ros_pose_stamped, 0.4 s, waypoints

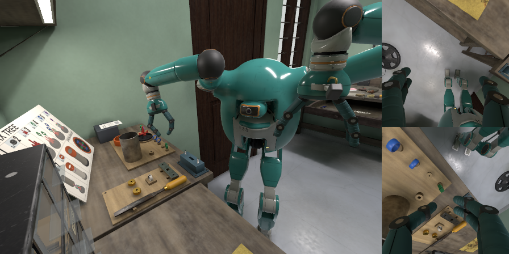R 350 -357 106, 16 25 -96, -35 92 18, 31, tips 0 -25 145, 12 23 146, -12 23 146. L 481 160 216, 0 0 -100, 0 -100 0, 126, tips 0 75 145, 12 -74 147, -12 -74 147. Base. Camera 939 65 415, -83 -40 -38, -41 91 -8
right_pose: {position: {x: 0.3500, y: -0.3572, z: 0.1055}, orientation: {x: -0.168, y: 0.975, z: 0.111, w: 0.099}}
right_gripper: {position: 0.0308}
right_thumb: {thumb_x: 0.0000, thumb_y: -0.0248, thumb_z: 0.1445}
right_index: {index_x: 0.0115, index_y: 0.0230, index_z: 0.1461}
right_middle: {middle_x: -0.0115, middle_y: 0.0231, middle_z: 0.1461}
left_pose: {position: {x: 0.4814, y: 0.1597, z: 0.2161}, orientation: {x: 1.000, y: 0.001, z: 0.000, w: 0.000}}
left_gripper: {position: 0.1261}
left_thumb: {thumb_x: 0.0000, thumb_y: 0.0751, thumb_z: 0.1454}
left_index: {index_x: 0.0115, index_y: -0.0740, index_z: 0.1466}
left_middle: {middle_x: -0.0115, middle_y: -0.0740, middle_z: 0.1466}
base: {forward: 0.0000, left: 0.0000, turn_left: 0.000}

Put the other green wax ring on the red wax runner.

right_pose: {position: {x: 0.3498, y: -0.3571, z: 0.0837}, orientation: {x: -0.167, y: 0.974, z: 0.114, w: 0.100}}
right_gripper: {position: 0.0371}
right_thumb: {thumb_x: 0.0000, thumb_y: -0.0276, thumb_z: 0.1454}
right_index: {index_x: 0.0115, index_y: 0.0267, index_z: 0.1467}
right_middle: {middle_x: -0.0115, middle_y: 0.0266, middle_z: 0.1467}
